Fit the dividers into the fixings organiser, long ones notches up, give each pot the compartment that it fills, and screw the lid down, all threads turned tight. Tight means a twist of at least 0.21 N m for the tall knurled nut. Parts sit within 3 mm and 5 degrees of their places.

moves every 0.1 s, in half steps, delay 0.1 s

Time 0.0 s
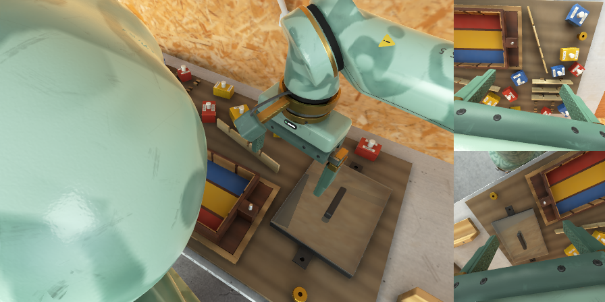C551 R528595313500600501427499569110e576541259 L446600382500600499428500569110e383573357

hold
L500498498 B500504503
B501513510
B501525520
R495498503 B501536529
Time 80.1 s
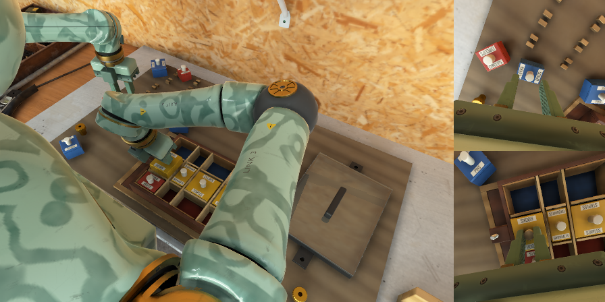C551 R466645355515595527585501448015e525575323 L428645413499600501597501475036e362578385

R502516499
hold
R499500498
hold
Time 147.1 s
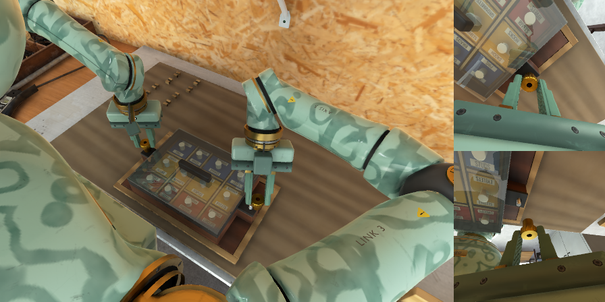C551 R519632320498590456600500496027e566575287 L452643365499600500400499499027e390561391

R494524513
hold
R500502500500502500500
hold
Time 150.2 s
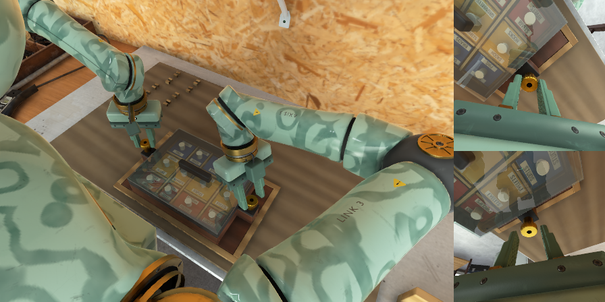C551 R518639324522595477572500570038e562570294 L453643365499600500400499499027e390561391

R500504500507396515500
R499504503502396515500e520488464
R498504501500396514500
R498502501497396514500
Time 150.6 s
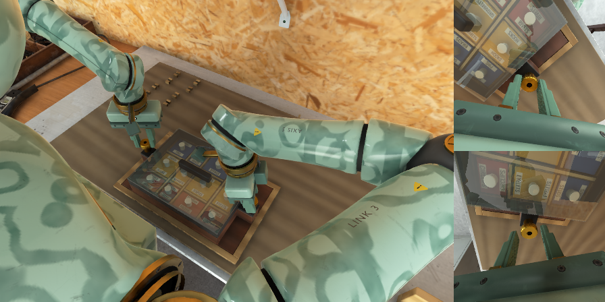C551 R518640324520598502495499600038e566564286 L453643365499600500400499499027e390561391

R498502501494396513500
R498504501491396513500
R499504498489396512500
R500502500488398510500
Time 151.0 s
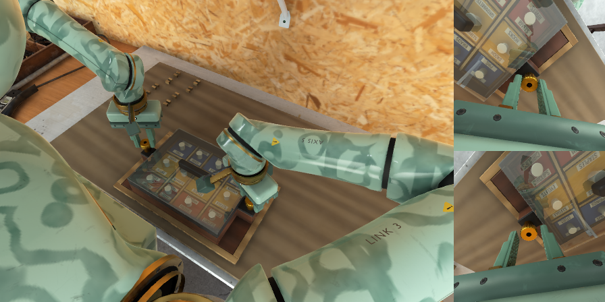C551 R518641324507599508428499570038e569562279 L453643365499600500400499499027e390561391

R498502501488402507500
R500506500489420505500
R499510498491446501500
R499510498496470500500
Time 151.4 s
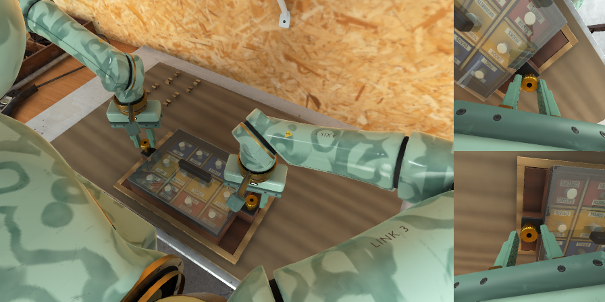C551 R518642324499600503402499519038e569560279 L453643365499600500400499499027e390561391

hold
R500500500500498500500
hold
hold
R500498500500500500462
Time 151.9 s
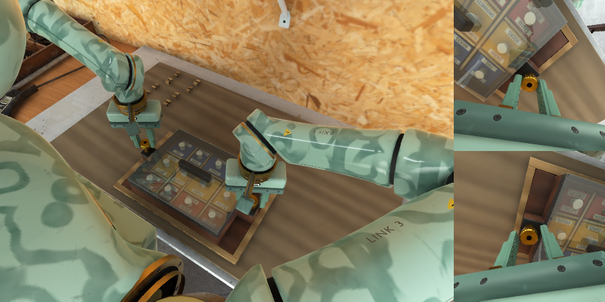C551 R517643324499600501400499506038e568560280 L453643365499600500400499499027e390561391

hold
hold
hold
R500500500500524500500 L498502501500524500490
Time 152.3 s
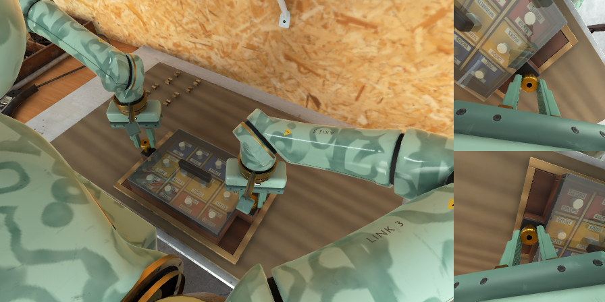C551 R517643324499600501400499506027e568560280 L453643365499600500400499499027e390561391

R500500500500570500500 L498500501500570500500
R500500500500604500500 L498500501500604500500
R500500500500614500500 L500500500500616500500
R500500500500616500500 L498500501500616500500
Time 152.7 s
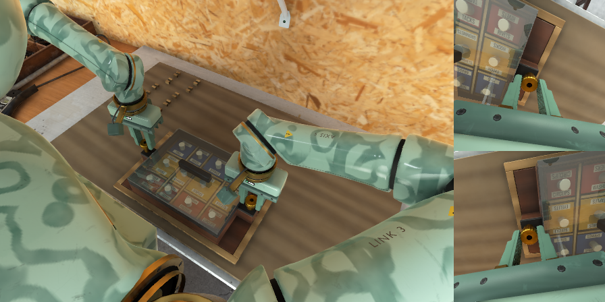C551 R518643324499600501416499555027e569562279 L453643365499600500413499549027e389564392

R498500501500616500500 L498500501500616500500
R498500501500618500500 L497500499501618502500
R498500501500618500500 L497500499501618502500
R498500501500616500500 L497500499500616500500
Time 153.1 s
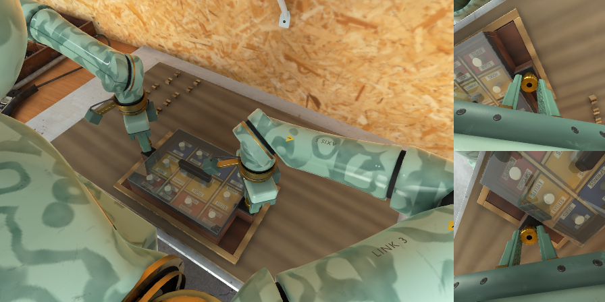C551 R518643324500600501485499599027e570568278 L453643365499600501479499598027e388568392

R498500501500616500500 L497500499500616500500
R498500501500616500500 L497500499501618502500
R498500501500616500500 L497500499501618502500
R498500501500616500500 L497500499501618502500
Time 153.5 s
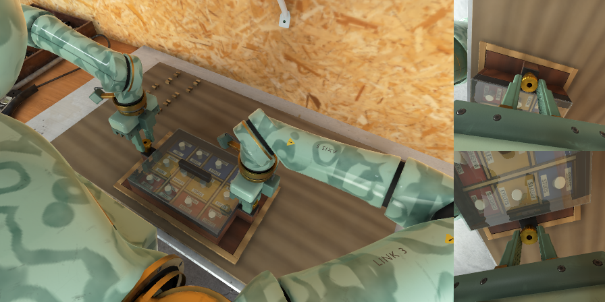C551 R518643324500600500563500578027e571574277 L453643365500600501558499581027e387573392

R498500501500618500500 L496500500500616500500
R497500502500616500500 L496500500500616500500
R497500502500616500500 L496500500501616502500
R498500501500616500500 L496500500501618502500
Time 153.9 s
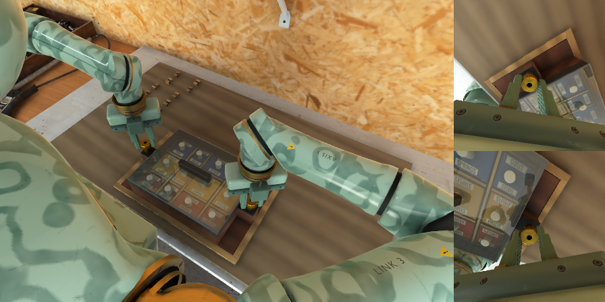C551 R518643324499600500600501506027e571580276 L453643365501600501599499512027e385577392

R497500499500616500500 L496500500501618502500
R497500499500618500500 L497500502501618502500
R497500499500616500500 L497500502501616502500
R497500499500616500500 L497500502500616500500
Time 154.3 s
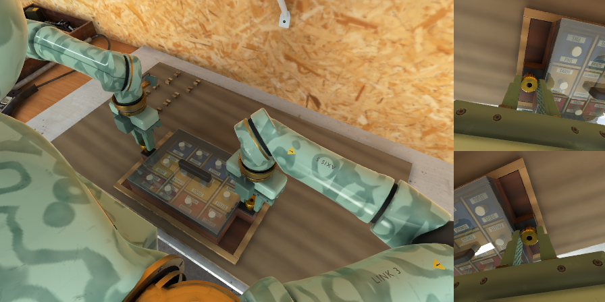C551 R518643324499600501571501429025e571586275 L453643365501600500575500434027e385582391

R496500500500616500500 L497500502501616502500
R496500500498616501500 L497500502501616502500
R496500500498616501500 L497500502501616502500
R496500500498616501500 L497500502500618500500
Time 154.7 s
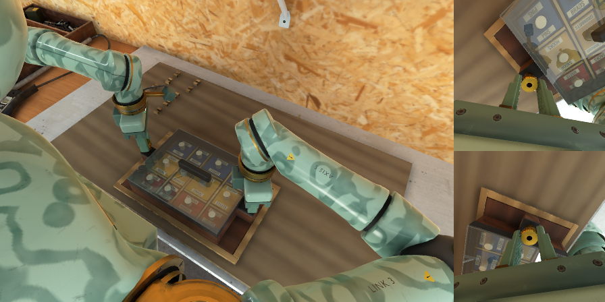C551 R518643324499600501495501400025e570593273 L453643365500600500502500400027e384586391

R496500500498616501500 L497500502501618502500
R496500500498592501500e492522498 L497500502501592502500
R496500500498548501500 L497500502500548500500
hold
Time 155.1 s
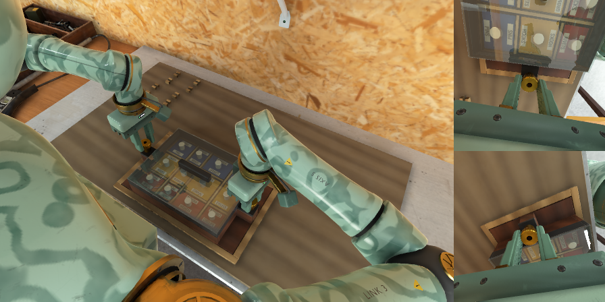C551 R518643324499600501431501428025e568599273 L453643365500600500436500424027e384590390

hold
hold
R496500500498498501513 L497502502501500502511
hold
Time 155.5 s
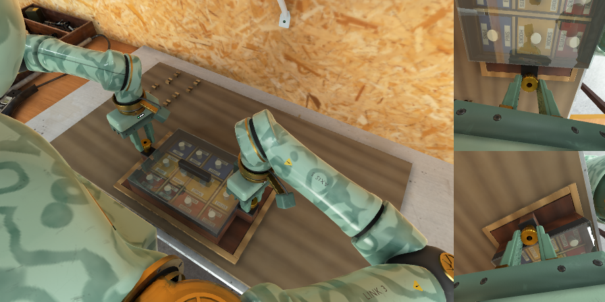C551 R518643324499600501429501429027e568600273 L453643365500600500434500425027e384591390

R497500499
L500498500500498500500
R501498497501474502500 L501500497500474500500
R500498500501430502500 L501504497502430499500
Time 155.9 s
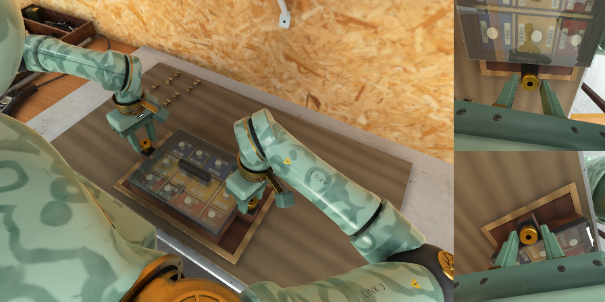C551 R517643324499600501431500428038e568600273 L452643365500600500435500424038e384591390

R500498500502398499500 L501504497502396499500
R500498500502386499500 L499500498502384499500
R499498498500382500500 L500498500500382500500
R499498498500382500500 L500498500500382500500
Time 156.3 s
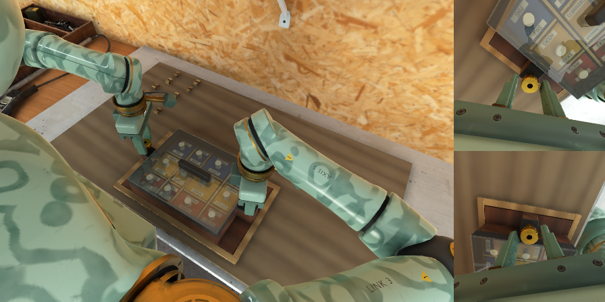C551 R518643324499600501496501400038e569594273 L452644365500600501502501400038e384588390

R500498500501382502500 L499500498500382500500
R500498500501382502500 L499500498500382500500
R502498499503382501500 L501498497502382499500
R501498497502382499500 L502498499502382499500
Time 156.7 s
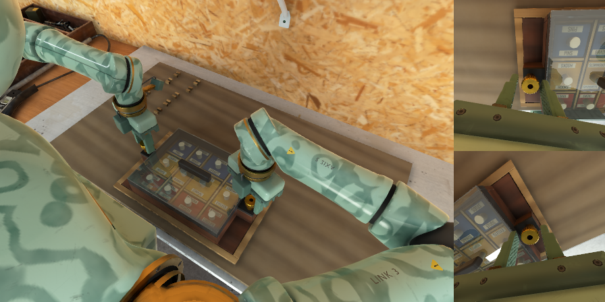C551 R517643324499600500572501431038e570587274 L452644365499600500576501435038e385583391

R499498498500382500500 L500498500500382500500
R500498500500384500500 L500500500499382498500
R500500500500382500500 L499500498500382500500
R499500498501382502500 L499498498500382500500
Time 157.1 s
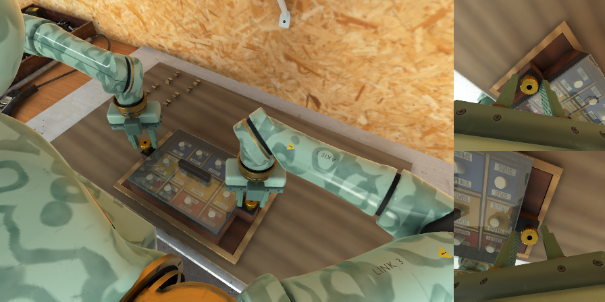C551 R518643324499600500600501508038e571581276 L452644365500600501599500514038e385579392

R500498500501382502500 L499498498500382500500
R500498500502382499500 L500498500502382499500
R500498500502384499500 L500498500500384500500
R500498500500382500500 L499498498500382500500
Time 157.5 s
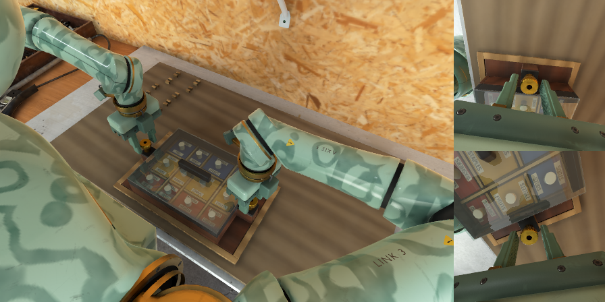C551 R517643324500600501560499580038e571575277 L452644365500600501555499583038e386574392

R500498500500382500500 L499500498500382500500
R500500500500382500500 L499500498500382500500
R499500498500384500500 L502498499500382500500
R499498498500384500500 L502498499500384500500
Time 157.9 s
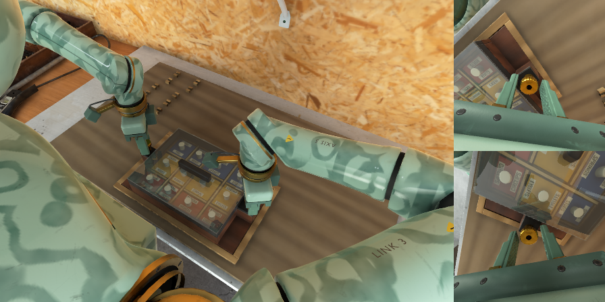C551 R518643324500600501480499598038e570569278 L452644365499600501474499597038e388570392

R500498500500382500500 L499500498500382500500
R502498499500382500500 L499500498502382499500e504486500
R502498499500382500500 L499498498502382499500
R499498498500382500500 L499498498499382498500
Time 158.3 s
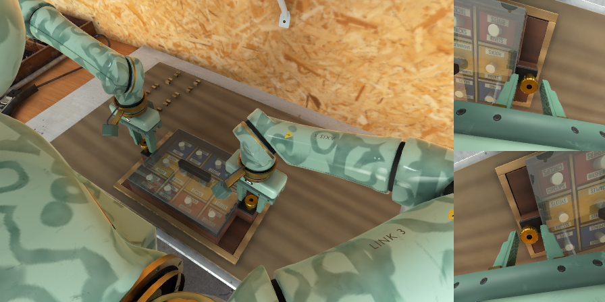C551 R518643324499600501414499550038e569564279 L452644365499600501411499545038e389565392

R499498498500408500500 L500498500499408498500
R500500500500452500500 L500500500500454500500
R500500500 L500498500500486500500
L499498498
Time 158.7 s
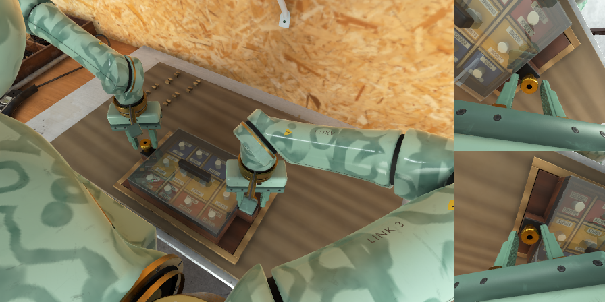C551 R518643324499600501400499499038e568560280 L452644365500600501400500494038e390563392

hold
hold
R499500498500500500462 L500500500500500500462
hold
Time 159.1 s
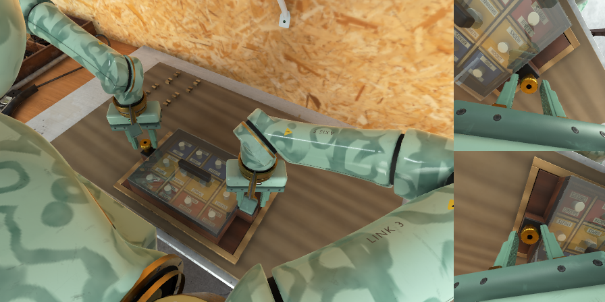C551 R518643324499600501400499500038e568560280 L452644365500600501400500494037e390562391

hold
hold
R502498499500526500500 L499500498500526500500
R502498499500570500500 L499500498500570500500
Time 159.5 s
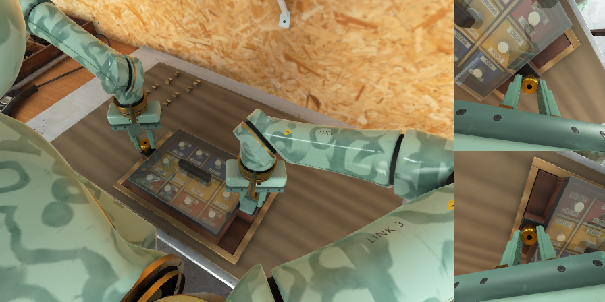C551 R517643324499600501400499501025e568560280 L452644365500600500400500495027e390563392

R502498499499604498500 L499500498500604500500
R499498498499618498500 L499500498500616500500
R499500498500620500500 L499500498500618500500
R499500498500620500500 L499500498500618500500
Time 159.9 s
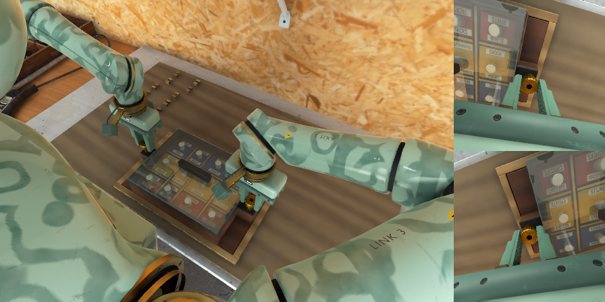C551 R518643324499600501433499575025e570565279 L452644365500600500429499570027e388567392

R499500498500618500500e504520495 L500500500500618500500
R499500498500618500500 L500500500500618500500
R499500498500618500500 L500500500500618500500
R499500498498618501500 L500500500501618502500
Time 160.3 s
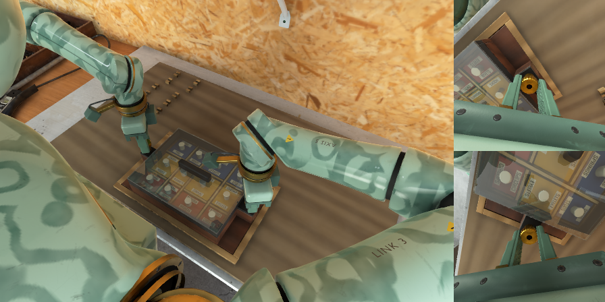C551 R518643324500600501501499600025e570569278 L452644365500600500495500600027e387570392

R499500498498618501500 L500500500500620500500
R499500498500618500500 L500500500500620500500
R499500498498620501500 L499500498500618500500
R499500498498618501500 L499500498500616500500
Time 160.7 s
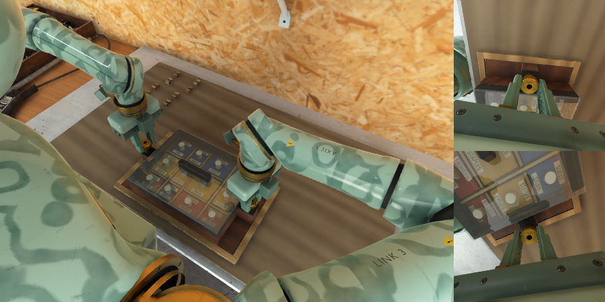C551 R518643324500600501576500565025e571575277 L452644365500600501572500570027e386575392

R497500499500618500500 L499500498500618500500
R497500499500618500500 L497500499500618500500
R497500499498618501500 L497500499500618500500
R497500499498618501500 L497500499500618500500
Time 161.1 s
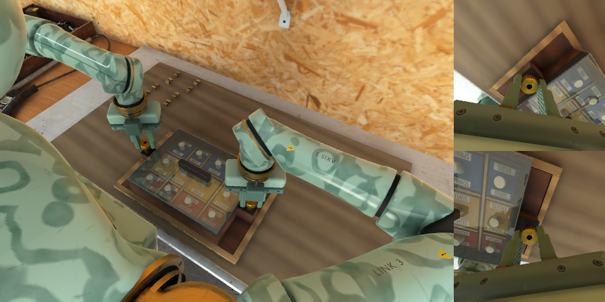C551 R518643324500600501599500486025e571581276 L453644365500600501600500493027e385579392

R499500498500618500500 L497500499501620502500
R499500498500618500500 L497500499501618502500
R499500498498618501500 L497500499500618500500
R497500499498618501500 L497500499501618502500
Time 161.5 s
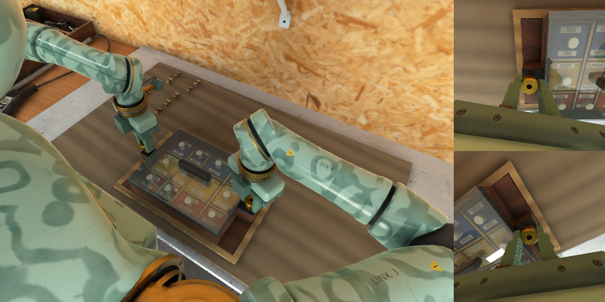C551 R518643324499600501547501412025e570590274 L453644365500600501552500415027e384584391

R497500499498620501500 L497500499501620502500
R497500499500618500500 L496500500501618502500
R497500499498618501500 L496500500501618502500
R497500499498618501500 L497500502501618502500
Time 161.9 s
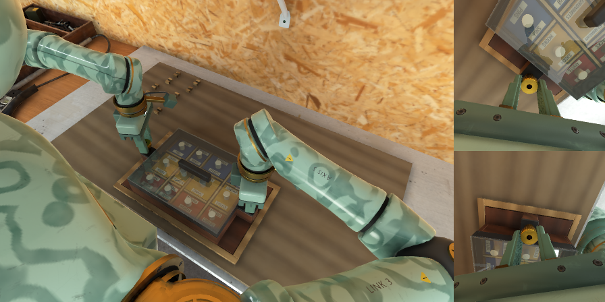C551 R518643324499600501474501403025e569595273 L453644365500600500481501402027e384588391

R496500498498592501500 L497500502501594502500
R496500498498548501500 L497500502501548502500
hold
hold
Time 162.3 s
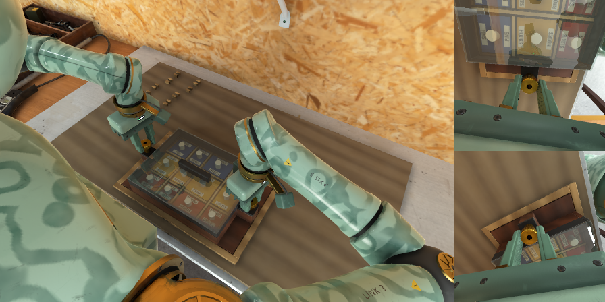C551 R518643324500600501428501430025e568600273 L453644365500600500434500425027e384591390

hold
R496500498498498501513 L497500502501500502511
hold
hold
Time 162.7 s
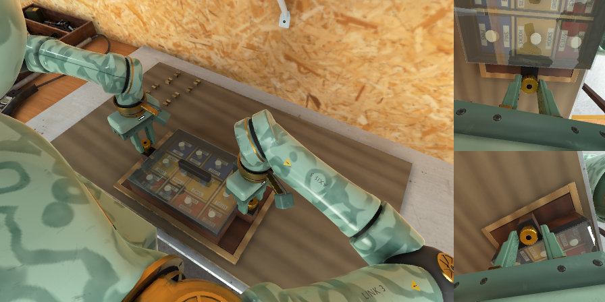C551 R518643324499600501428500430038e567600273 L453644365500600500433500426027e384591390

R500498500
hold
hold
R499498498500474500500 L501498497500474500500
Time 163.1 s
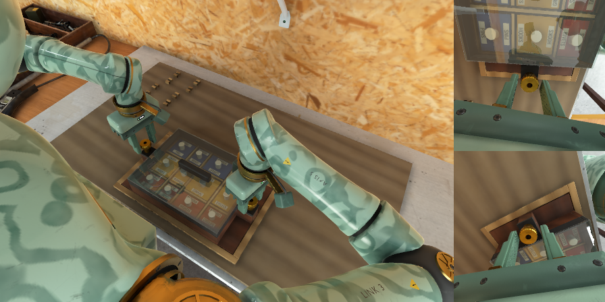C551 R517643324499600501429500430038e567600273 L452645365499600501433500425038e384591390

R500498500502432499500 L501498497500430500500
R500498500503398501500 L500498500502396499500
R502498499501384502500 L500498500501384497500
R499498498500382500500 L499498498499382498500
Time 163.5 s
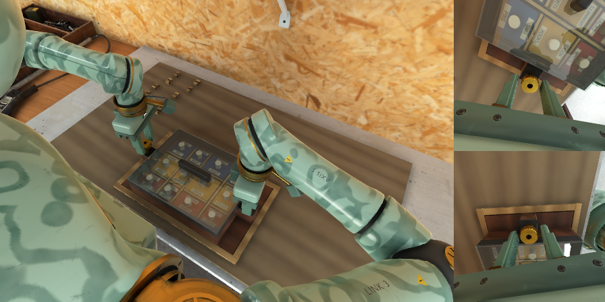C551 R518643324499600501483501401038e569595273 L452644365500600501490501400038e384587391

R499498498500382500500 L499498498500382500500
R499498498500382500500 L500498500500382500500
R502498499501382502500 L502498499502382499500
R500498500501382502500 L499498498500382500500
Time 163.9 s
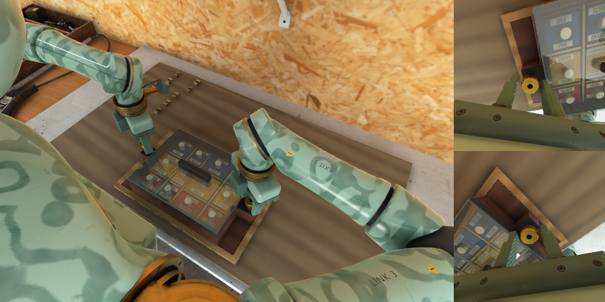C551 R518643324499600500555501416038e570589274 L452644365500600500560501420038e385584391

R500498500503384501500 L499498498500382500500
R500498500502382499500 L500500500500380500500
R500498500500382500500 L499500498502382499500
R500500500500382500500 L499498498502382499500
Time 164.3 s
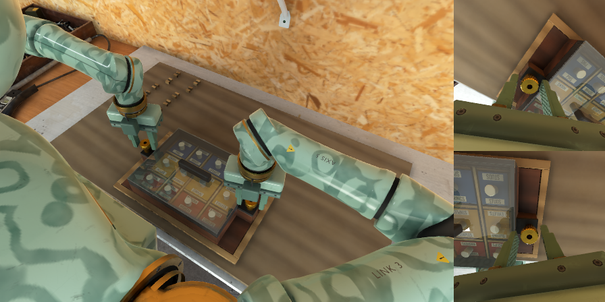C551 R518643324500600501599501485038e571583275 L452644365500600501600501493038e385579392

R500500500501384502500 L499498498500382500500
R500498500501382502500 L502498499499382498500
R500498500500382500500 L502500499500382500500
R499498498502382499500e497464507 L499498498500382500500
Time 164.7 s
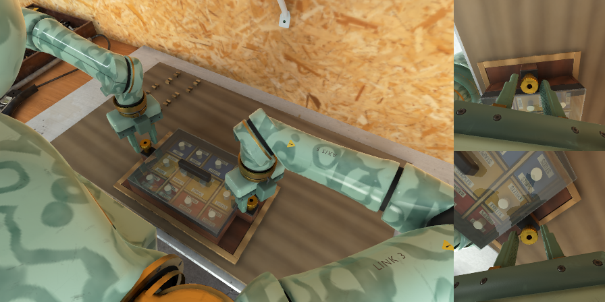C551 R518643324499600501577500564038e571577276 L452644365500600501572499569038e386575392

R499498498500382500500 L499498498500382500500e503486501
R500498500500382500500 L499498498500384500500
R500500500500382500500 L500500500500382500500
R500498500501382502500 L500498500502382499500
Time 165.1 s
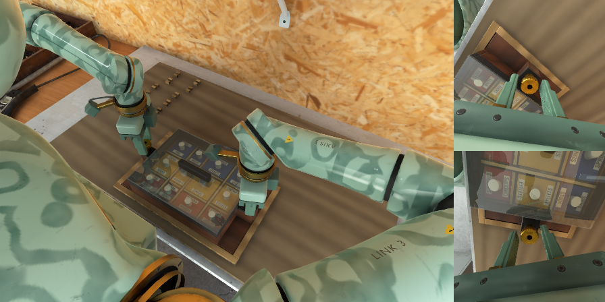C551 R518643324500600501503499600038e570570278 L452644365499600501496499600038e387571392

R499498498500384500500 L499498498502382499500
R500498500500384500500 L499500498499382498500
R500498500500382500500 L502500499499382498500
R502498499500382500500 L501498497500382500500
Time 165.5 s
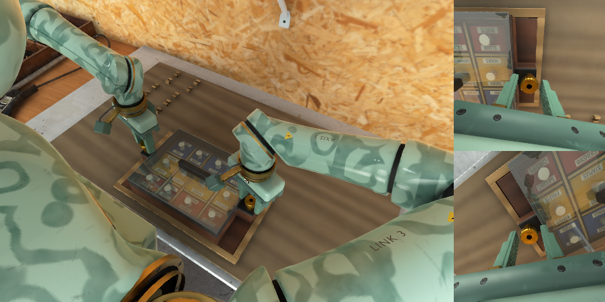C551 R517643324499600501427499569038e569565279 L452644365500600501422499563038e389567392

R501500497500382500500 L499498498500382500500
R499500498500406500500 L499498498500408500500
R498498501500452500500 L500500500500452500500
hold
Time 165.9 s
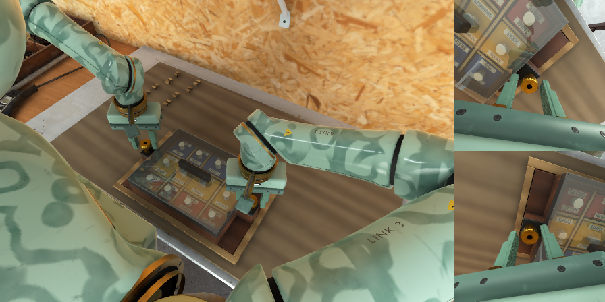C551 R517643324499600501400499503038e568560280 L452644365499600501400499496038e390562391

hold
L499498498
hold
hold
L499498498
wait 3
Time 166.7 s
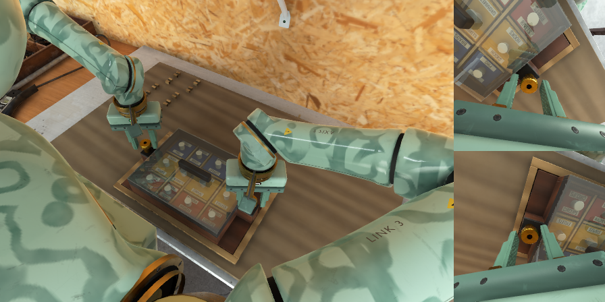C551 R517643324499600501400499502038e568560280 L452644365499600501400499494038e390562391

R499500498500500500462 L500500500500500500462
hold
hold
L499498498
R502500499500526500500 L499498498500526500500
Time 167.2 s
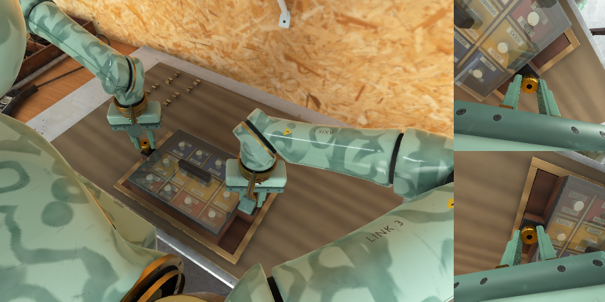C551 R517643324499600501400499502025e568560280 L452644365499600501400499494027e390562391

R502500499500570500500 L499498498500570500500
R501500497500604500500 L499498498500604500500
R499500498500616500500 L499498498500616500500
R499500498500618500500 L499498498500618500500
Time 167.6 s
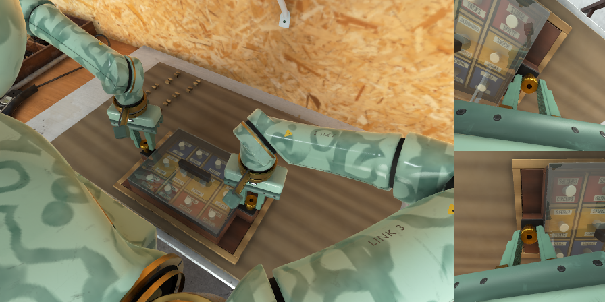C551 R517643324499600501409499542025e569562279 L452644365499600501407499536027e390564392

R499500498500618500500 L499498498500618500500
R499500498500618500500 L499498498500618500500
R499500498500618500500 L499500498498618501500
R499500498500618500500e502522496 L499500498498620501500
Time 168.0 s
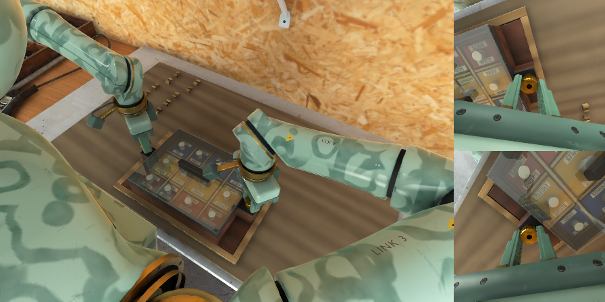C551 R518643324499600501471499596025e570568278 L452644365500600501464499593027e388569392

R499500498498618501500 L499500498500618500500
R499500498498618501500 L499500498500618500500
R499500498498618501500 L499500498500618500500
R499500498498618501500 L499500498500618500500
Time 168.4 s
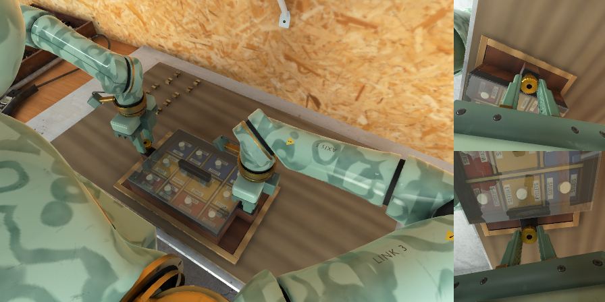C551 R518643324500600501553499585025e571573277 L452644365500600501547499588027e387573392

R499500498498616501500 L499500498500618500500
R499500498498618501500 L499500498500618500500
R499500498498618501500 L499500498501618502500
R499500498498618501500 L499500498501618502500
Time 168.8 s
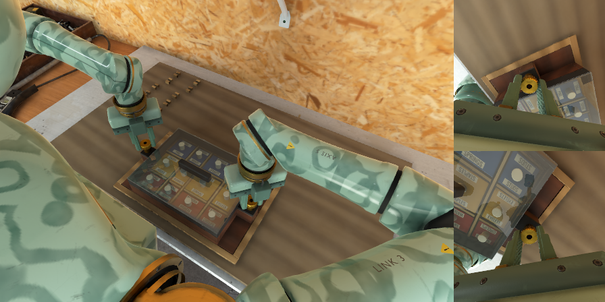C551 R518643324500600501599500517025e571579276 L452644365500600501597500523027e386577392

R499500498498618501500 L498500497500620500500
R497500499498618501500 L496500498498618501500
R497500499500616500500 L496500498499618503500
R499500498500616500500 L496500498501618502500
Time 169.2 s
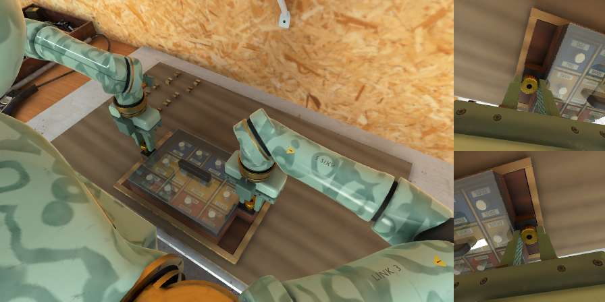C551 R518643324500600501578501438025e571586275 L453644365500600501582500443027e385582391

R499500498500618500500 L497500499501618502500
R499500498500618500500 L497500499501618502500
R497500499498618501500 L497500499501618502500
R496500498498618501500 L496500500501620502500
